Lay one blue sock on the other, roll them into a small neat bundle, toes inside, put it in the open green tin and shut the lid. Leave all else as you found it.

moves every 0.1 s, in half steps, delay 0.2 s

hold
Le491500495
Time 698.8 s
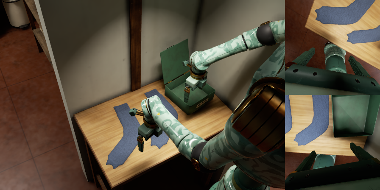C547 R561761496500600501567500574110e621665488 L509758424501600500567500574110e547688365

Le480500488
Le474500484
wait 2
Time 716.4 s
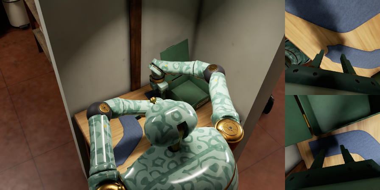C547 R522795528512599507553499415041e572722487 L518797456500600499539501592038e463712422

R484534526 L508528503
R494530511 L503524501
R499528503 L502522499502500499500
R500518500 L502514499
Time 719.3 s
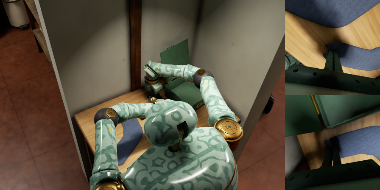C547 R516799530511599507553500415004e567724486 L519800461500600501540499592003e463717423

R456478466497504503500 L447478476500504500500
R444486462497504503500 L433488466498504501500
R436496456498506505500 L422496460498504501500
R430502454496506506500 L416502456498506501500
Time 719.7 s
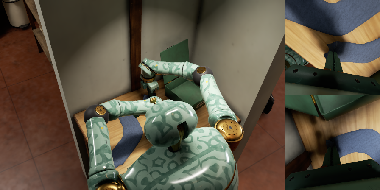C547 R508793524509599506551500414004e563721486 L510795457500600502542499591003e451711419

R428504453496506506500 L413504453498506501500
R429504455497506508500 L413504453498506501500
R432506458498504507500 L417506453
R438510462498504505500 L427510458498504501500
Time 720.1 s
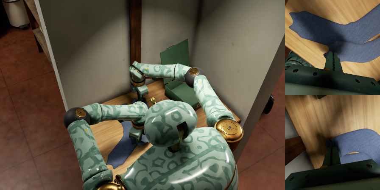C547 R493793514505600502547500412004e554723483 L492795447500600501546499589003e433709411

R452516471498504505500 L444518466498504501500
R467524481 L459526473
R477530492499502503500 L473532481
R481534495 L480534482501502502500
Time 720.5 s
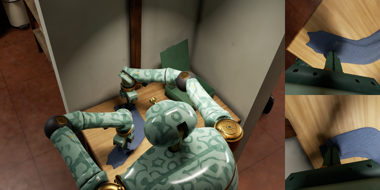C547 R481796507501600501545500410004e546726480 L478798440500600501548499588003e423710403

R483536494 L480534482
R486530497501500502510 L483532483500502500510
R491518504 L487520484
R493506509501500502512 L492506486500500500517
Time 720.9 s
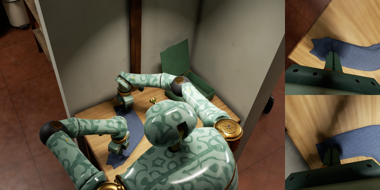C547 R477804506501600500544500410005e541732477 L473805436500600501549499587003e419715401

R494504511 L492506486
R494504513500500500514 L493506488498500501514
R494504513 L492504486
R494500513 L493502488
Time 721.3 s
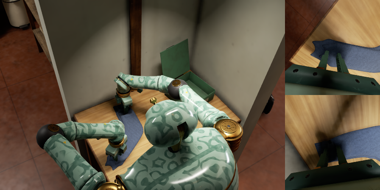C547 R475805508500600500544500410038e538733475 L471806433500600501549499587038e418715399

R495484510 L494486490500500500500
R498466507 L497466493
R501452504 L500454496
R503454501 L503454497
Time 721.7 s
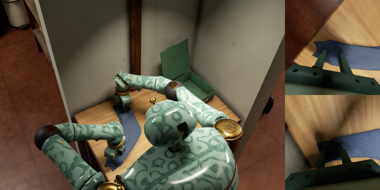C547 R474803510500600500544500410039e536731475 L470804431500600501549499587039e416712397

R500472500 L502472499
R500490500 L500490500
hold
hold
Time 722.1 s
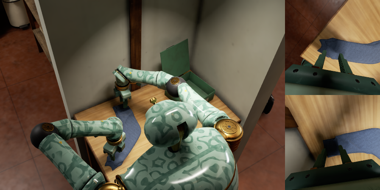C547 R474795510500600500544500410039e537728475 L470797431500600501549499587039e416708396

R498492451500516500500 L503484503503476469506
R497484405502532499500 L501466508508452439512
R495480384502540499500 L479454512513442428500
R495482384500540500500 L455448518517440433518
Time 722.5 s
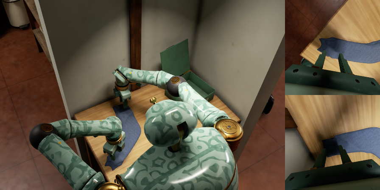C547 R474795504500600500537500407039e542725478 L471794432514599503538492592039e408711386

R497486387497540499500 L423444517520436441500
R497488387497540499505 L395440511523432448524
R495492388499538498500 L365438495524432458500
R496496390500538500508e482514492 L344438480526430468506
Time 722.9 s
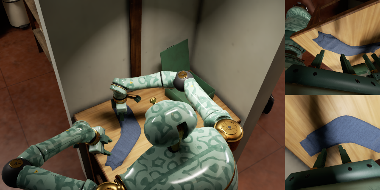C547 R472791480500600501508501400039e544722480 L458783435550582530486474595063e396720353

R494500393500536500500 L329438458528428478500
R495504394497536499508 L330440444525434488500
R496508396497536499500 L389460458515458494500
R496510396500536500508 L457484483506482498500
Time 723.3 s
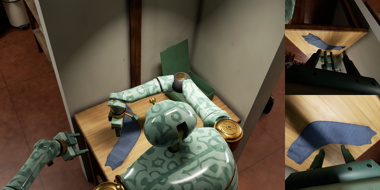C547 R471791457500600501481501402061e539725477 L425770429540562567437465569069e400724318

R495510401500534500500 L494498500
R496508407500532500500
R497504439500520500500
R501502476
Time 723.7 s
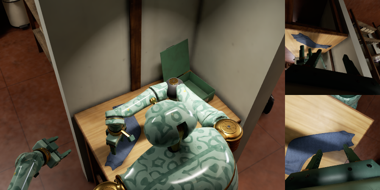C547 R470793435500600500456500410069e531730472 L415767426532559575428464559069e402724313

hold
hold
hold
hold
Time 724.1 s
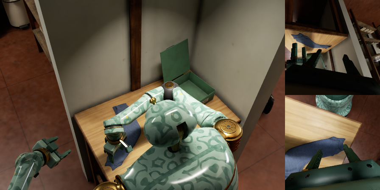C547 R470794430500600500451500413069e530730471 L415767426531559575428464559069e402724313

R493532492500498500500
R486562486500496500500
R489562489
R498542494
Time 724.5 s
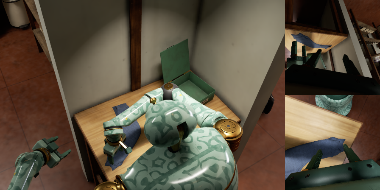C547 R468800429500600500452500412069e528734469 L415767426531559575428464559069e402724313

R502522499
hold
hold
hold
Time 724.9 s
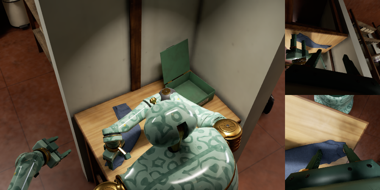C547 R468805428500600501453501412069e527737467 L415767426531559575428463559069e402724313

hold
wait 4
R506506510498500501466
R512506521498500501460
R517506526498500501460
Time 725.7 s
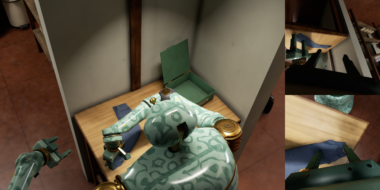C547 R468805429500600501453501412068e528737468 L415767426531559575428464559069e402724313

R515508522496500500490
R510508515497500499490
R506508509500500500490
R503508501500500500491
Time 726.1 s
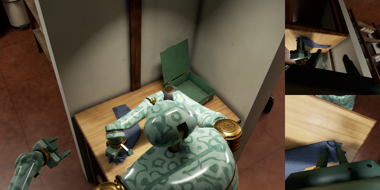C547 R470805433500600500453500412018e531737471 L415767425531559575428463559069e402724313

R503508501498500501491
R503508501498500501494
R502508499
hold
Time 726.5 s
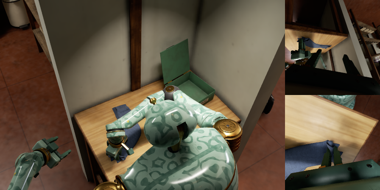C547 R471805434499600500453500412007e532737471 L415767426531559575428464559069e402724313

hold
R506478504499484503500
R509448512498468505500
R510430515498462507500 L500498500503500501500
R511428513498462505500
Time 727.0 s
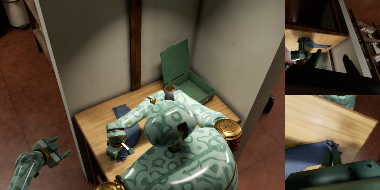C547 R471802434498600500460500409007e534733473 L415767426531559575428464559069e402724313

R510428513498462505500 L502500499500500500500
R510428513498462505500e528460517 L506498504499500498500
R512430515498462507500 L535494518504504494500
R513432516498462507500 L569488533510508487500
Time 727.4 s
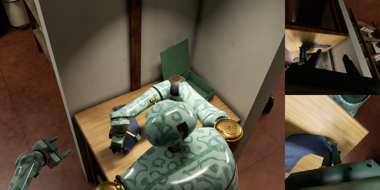C547 R473787438494600498487497401007e539723477 L415767426531558575428463559069e402724313

R514432518498462507500 L586484539512510482500
R514434518498462505500 L588482538514510480500
R514434518498462505500 L590482531513510478500
R514434520500462506500 L590480527512508476500
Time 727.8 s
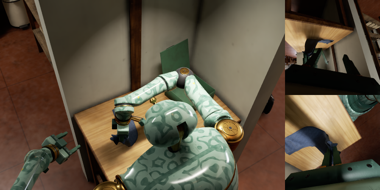C547 R476772441489599495515497401007e546714480 L429764433541549577428466560069e399724321

R517434521498462507500 L589476523511508472500
R517434521498462505500 L587472520511508472500
R514434520498462505500 L584470517512506470500
R514434518498462507500 L582466511512504470500
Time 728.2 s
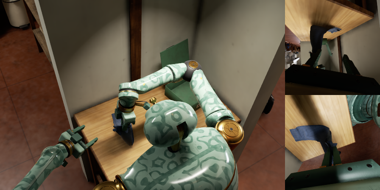C547 R479758445487599491542497409007e553706481 L448760439554534577426475563069e397727329

R516436519498462507500 L576464507509504468500
R516440519500466506500 L575462505508504467500
R511462511500478504500 L570458503510504464500
L558458499508502467500
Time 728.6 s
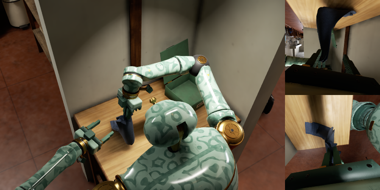C547 R482744450485598486566500425007e559699481 L465753441562516577424488564069e397735337

L533474498505500479500
hold
hold
L502498499502500499500
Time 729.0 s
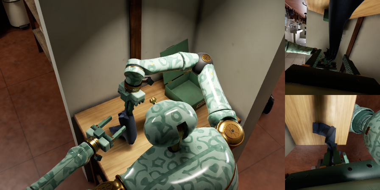C547 R483741451485598485571500429007e560699481 L474746441564500577423500564069e398743339

hold
hold
hold
hold
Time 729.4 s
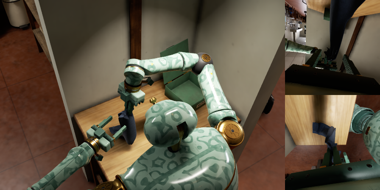C547 R483741451485598485571500429007e560699481 L475746441564500577423499564069e399744339

hold
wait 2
L512500515500504500497
L524498529502506499500
L531498535500508500497
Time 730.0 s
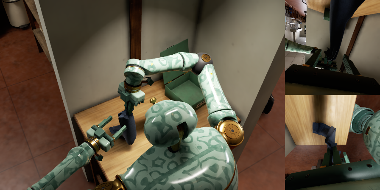C547 R483741451485598485570500429007e560699481 L475746441564500577423499564069e398744341

L532500533500508500493
L533500530498508501500
L532500528499508503500
L520500518
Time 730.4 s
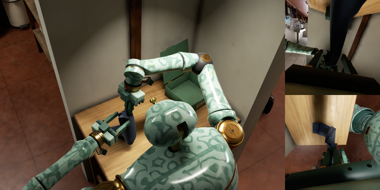C547 R483741451485598485570500429007e560699481 L481746449569499573427500569059e399744354

L507500506500502500500
L501498497
L501500497500500500460
L500500500500500500460
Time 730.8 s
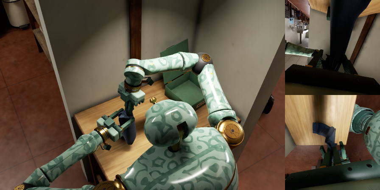C547 R483741451485598485570500429007e560699481 L485746452571500570430499571059e399744358

L500498500500500500460
L500498500500500500479
hold
hold
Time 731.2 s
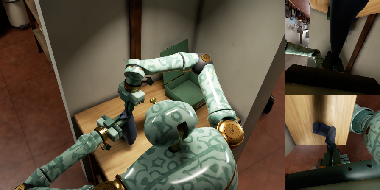C547 R483741451484598486570501429007e560699481 L485746452571500570430499571005e399744358

L498500501
hold
hold
hold
hold
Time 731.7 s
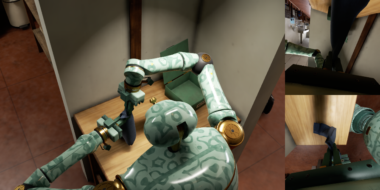C547 R483741451484598486570501429007e560699481 L485746452572500570430499572004e399744358

R501498497499500498511
R501496497499500498528
hold
R504494500 L502498499
R516484513
R528474523 L502498499505498507500
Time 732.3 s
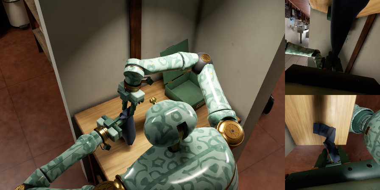C547 R483741451485598485570500429035e560698481 L485746452571500570430499571004e399744358

R532472528 L500500500530492533500
R529474525500500500511 L498500501558488561500
R526482522 L498498501572490575500
R522490517502500499511 L500498500572496579500e494458513
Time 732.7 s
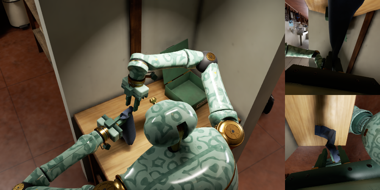C547 R489736456485598485570500429037e567696481 L485747452568500573429477567004e398740359

R518496514 L502498499570500580500
R515498511501502497510 L499498498567500579500
R513500510 L499500498567500579500
R512502508502502499511 L500498500569500576500
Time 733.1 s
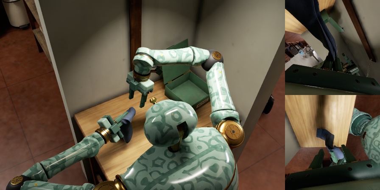C547 R493734460485598486570500429067e571695481 L485746452566499575460415535004e398733361

R511502506 L504498499558508561500
R509500505 L505498496544514545500
R509498505499500498500 L501500497537516539500e500500500
R509500505499500498511 L501500497539516539500
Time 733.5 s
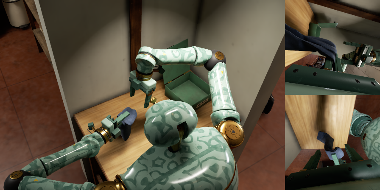C547 R495734461486598487569501428078e573695482 L485746452569499572507401491004e398732361

R511500506 L505498496552512550500
R512502508502502499511 L505496496568506564500
R514500509 L501494497578502568500
R514500509502502499510 L499492498581500569500
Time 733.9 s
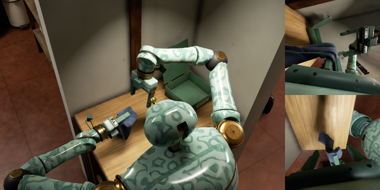C547 R497735463486598487569500428100e575695482 L485746452576500565536417457004e398729362

R514502509 L500492500581500569500
R514502509 L502492499581500569500
L501492497581502569500
L501494497579502570500
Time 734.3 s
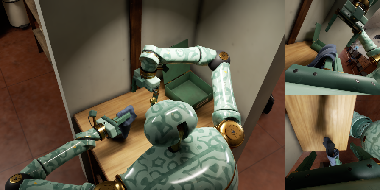C547 R500735465487598488568500427110e579696482 L485745452576500565563481425004e398734361

R500498500 L499494498577504571500
L502496499576506573511
L502496499574506574500
L502496499574508574500
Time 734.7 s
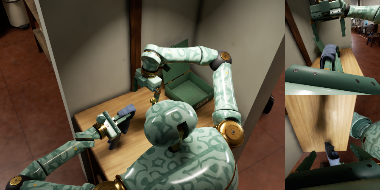C547 R501735466487598488568500427110e579696482 L485744451577503564552555435006e398732361

L499494498573510572500
L499494498575512571500
L501496497575514571500
L502496499570514569500
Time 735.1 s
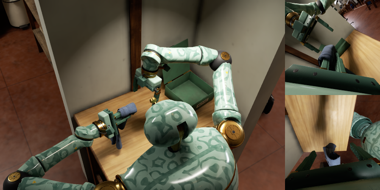C547 R501735466487598488568500427110e579696482 L485743451578510562505598479015e397727362

L502496499545510545500
L499498498517504517500
L499500498
hold
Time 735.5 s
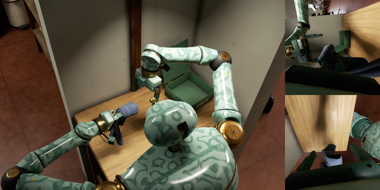C547 R501735466487598488568500427110e579696482 L486742451578515561466592521015e397723362

hold
hold
hold
hold
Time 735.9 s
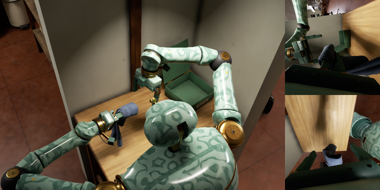C547 R501735466487598488568500427110e579696482 L485742451578515561466592521015e397723362

hold
hold
hold
hold
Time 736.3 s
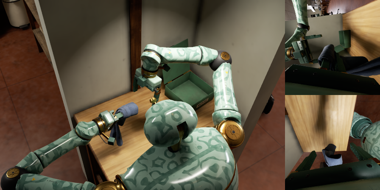C547 R501735466487598488568500427110e579696482 L485742451578515561466592521015e397723362

hold
hold
hold
hold
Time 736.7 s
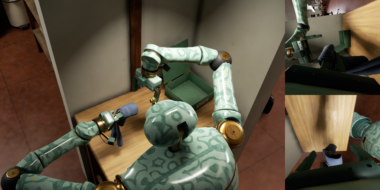C547 R501735466487598488568500427110e579696482 L485742451578515561466592521015e397723362

hold
L502498499531508531500
L502496499562516559500
L501494497575520570500
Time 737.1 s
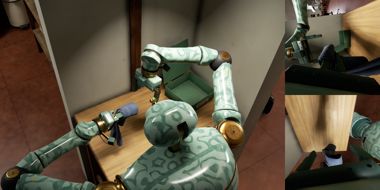C547 R501735466487598488568500427110e579696482 L485742451578515561464590523015e397722362

L499494498575520570500
L499496498575522570500
L502496499575524571500e501472504
L502496499575526571500
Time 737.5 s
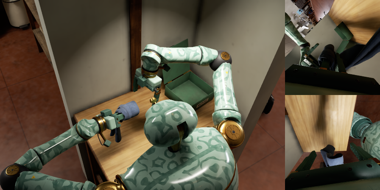C547 R501735466487598488568500427110e579696482 L485741451577522560436537567015e398718363

L500494500573528570500
L499494498574528568500
L499494498577530564500
L501492497576530563500e500516500
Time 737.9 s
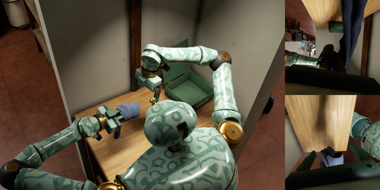C547 R501735466487598488568500427110e579696482 L485741451575528560451463579015e398714363

L500492500577530564500e500510500
L502492499579530564500e500516500
L500494500575528561500e500518500
L498494501558518548500
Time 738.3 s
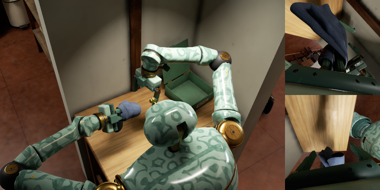C547 R501735466487598488568500427110e579696482 L485739451574530560497412547015e398718363

L498496501540504536500
L500496500533498530500
L502494499531498529500
L497494503535502534500e495538498
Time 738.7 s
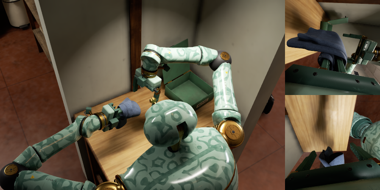C547 R501735466487598488568500427110e579696482 L485739451570530565532406508015e398713363

L495494504550514551500
L498492501563524568500
L501490497567528573500
L501492497570530574500
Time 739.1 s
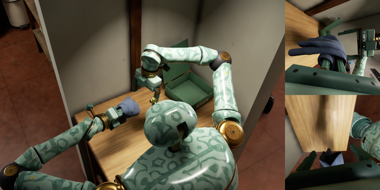C547 R501735466487598488568500427110e579696482 L484738452566529570559422477015e398715362

L500492500570532574500
L500492500572530573500
L502490499571528571500
L501492497571528571500e502498499
